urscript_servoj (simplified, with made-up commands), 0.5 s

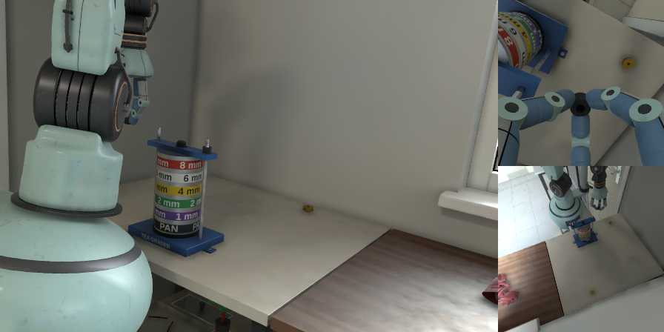R joints -32 -13 135 -6 50 -44, 228 143 1002, 0 1 -100, 19 98 1, 12, tips 0 -15 146, 12 7 146, -13 7 146. Torso joints 227. Base. Camera -576 -576 1168, 87 44 -23, 47 -88 10
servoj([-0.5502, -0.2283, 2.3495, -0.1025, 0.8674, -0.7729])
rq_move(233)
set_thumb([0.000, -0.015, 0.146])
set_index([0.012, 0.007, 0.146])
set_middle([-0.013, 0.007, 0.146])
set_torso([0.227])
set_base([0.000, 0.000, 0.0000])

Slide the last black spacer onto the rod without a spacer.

servoj([-0.3112, -0.2817, 2.3102, -0.0625, 0.9429, -1.2744])
rq_move(255)
set_thumb([0.000, -0.004, 0.141])
set_index([-0.002, -0.001, 0.138])
set_middle([0.001, -0.001, 0.138])
